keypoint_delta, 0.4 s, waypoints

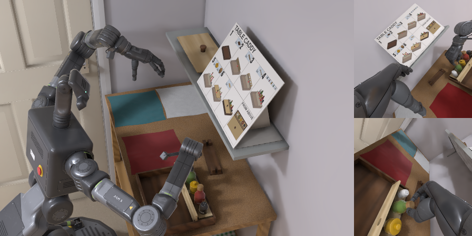R 83 1339 1302, 18 98 2, -11 0 99, 8, tips 15 30 124, 15 61 125, 7 46 63, -10 43 56, -22 42 51. L -95 1074 1542, 26 97 -3, -96 26 10, 96, tips 15 12 123, 21 -106 124, 4 -106 125, -13 -107 122, -28 -104 102. Base. Camera 1468, 1 64 77, 100 -2 0

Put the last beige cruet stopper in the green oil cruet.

R501504500496500508498501491t503534485i507466483m500500500r500500500l501500500 L500500500501500500501500500 B500500500
